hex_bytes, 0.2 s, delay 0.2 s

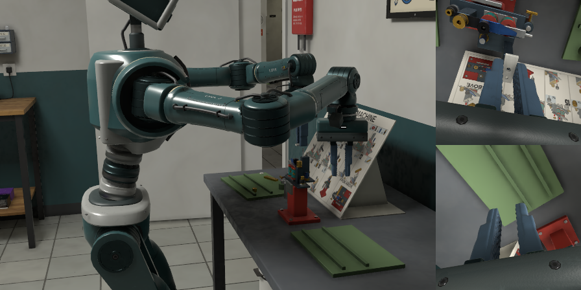R 276 340 1225, 0 100 -1, -99 0 14, 18. L 224 323 1477, 1 100 1, -20 0 98, 13. Base. Camera 1379, -1 22 98, 100 3 0

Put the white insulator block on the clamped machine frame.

800800800800800800D597FE7FF81F800800800E6B800800800
